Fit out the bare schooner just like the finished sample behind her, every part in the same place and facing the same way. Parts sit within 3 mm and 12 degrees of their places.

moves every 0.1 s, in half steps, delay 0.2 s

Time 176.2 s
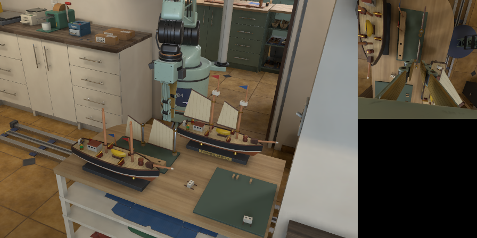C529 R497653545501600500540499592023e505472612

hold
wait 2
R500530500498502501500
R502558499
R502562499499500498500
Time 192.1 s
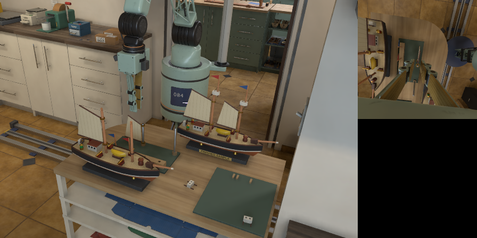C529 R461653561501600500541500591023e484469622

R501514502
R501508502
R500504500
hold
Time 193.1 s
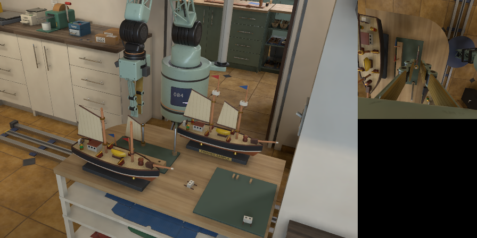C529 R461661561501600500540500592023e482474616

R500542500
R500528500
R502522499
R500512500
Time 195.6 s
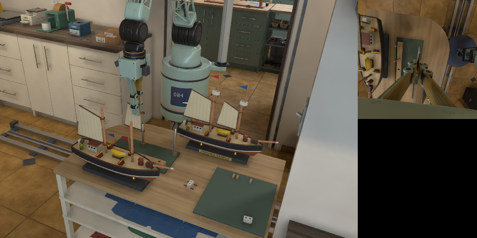C529 R461653561501600498541501591002e484470621

R500468500
R499482498
R500492500
hold
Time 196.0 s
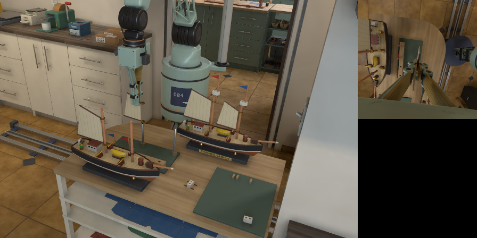C529 R461646561502600499541500591002e486466626

hold
R500500500
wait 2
R497484480
R495468460
R492454444
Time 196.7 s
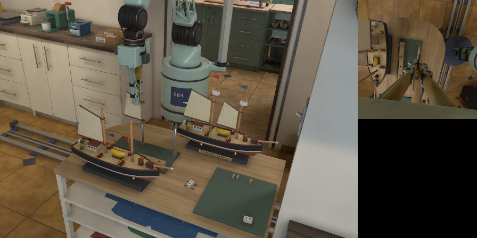C529 R461645560502600499541500591002e486466627

R490448432
R489440422
R489438415
R489436415501502502500
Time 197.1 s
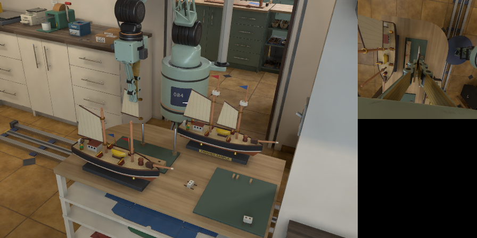C529 R460634547502600500541499591002e488467625

R488436413
R487436411
R487438411
R489444415
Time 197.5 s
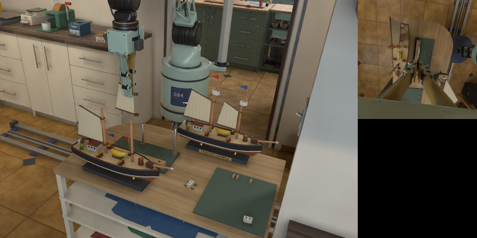C529 R457619528501600501542498591002e488470619

R490450421496502501500
R489464430
R491478442
R495494460
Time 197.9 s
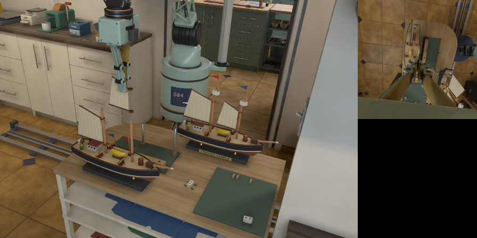C529 R455607510501600501543499590002e487475611

R497504478
R498508488
R499508496
R500504500
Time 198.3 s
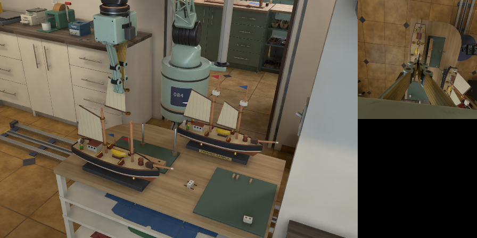C529 R454606503501600501543499590002e487478607

hold
hold
hold
hold
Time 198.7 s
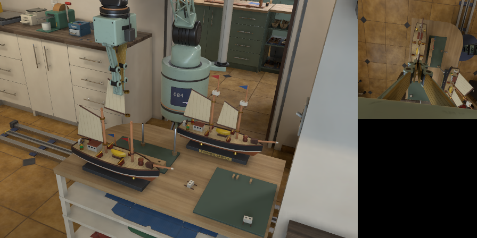C529 R454607502501600500543500590002e487478607

R502502499
R506504498
R507504496
R509504495
R507504496
R508506497
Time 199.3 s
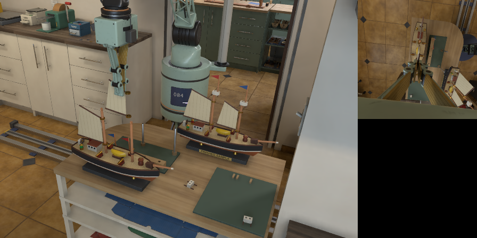C529 R455607502501600500543500590002e487479607

R508508497
R506508498
R504508499
R502508499
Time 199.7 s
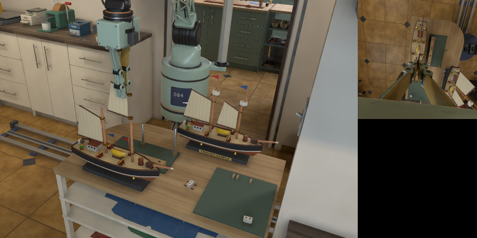C529 R457609501500600500543500590002e488479606

R501508497
R502508499
R500510500
R500510500
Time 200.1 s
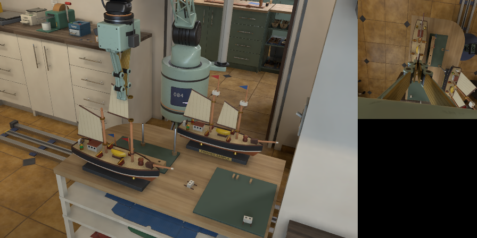C529 R457611501501600500543500590002e488480605

R500510500
R501508502
R500510500
R500510500
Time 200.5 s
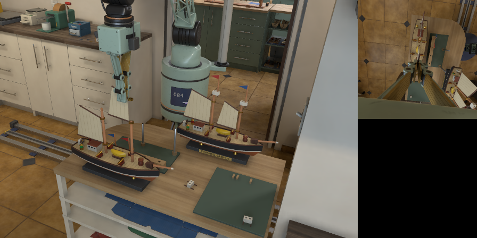C529 R457613501501600500543500590002e487480604

R500510500
R500508500
R500506500
R500504500
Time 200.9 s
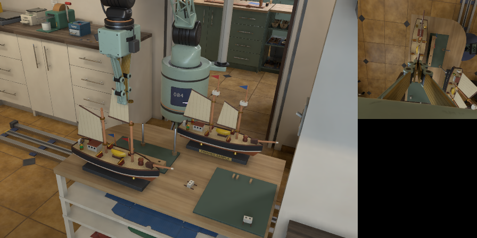C529 R457615501501600500543500590002e487481604

hold
hold
R500534500
R500566500
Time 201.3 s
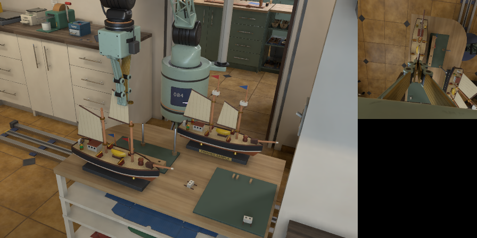C529 R457616501501600500543500590002e487481604

R499572498
R501548502
R500532500
R500526500
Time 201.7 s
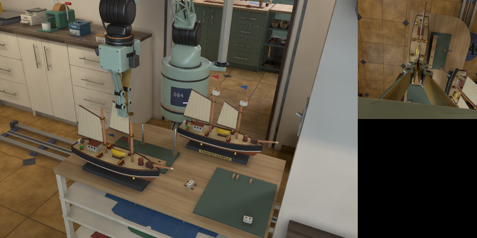C529 R457629501501600500543499590002e486485599

R501516502
R500508500
hold
hold
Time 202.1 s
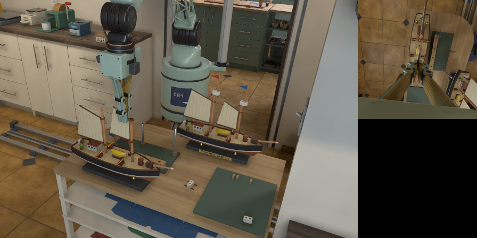C529 R457633501501600500543500590002e485486598

R500500500
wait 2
R500502500
R498506501
R498510501
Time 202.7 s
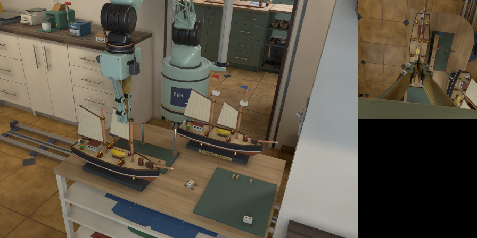C529 R457633501501600500543500590002e485487597

R500512500
R502512499
R500512500
R501512502
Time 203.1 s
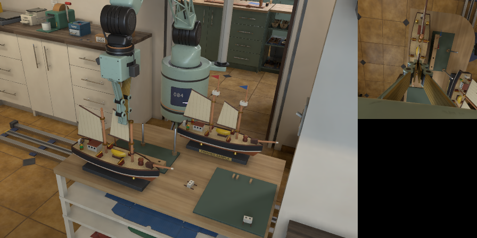C529 R457635501501600500543500590002e485487597

R500512500
R500510500
R500510500
R500512500
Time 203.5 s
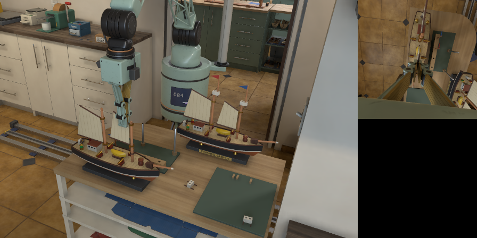C529 R457638501501600500543500590002e485488595

R500512500
R500510500
R501510502
R500510500
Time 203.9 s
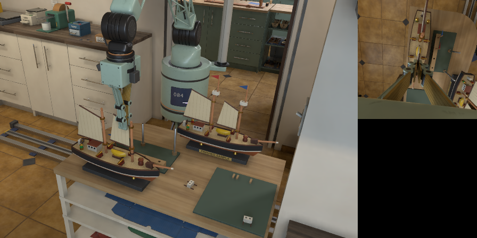C529 R457640501501600500543500590002e484489595

R500512500
R500510500
R500510500
R500510500
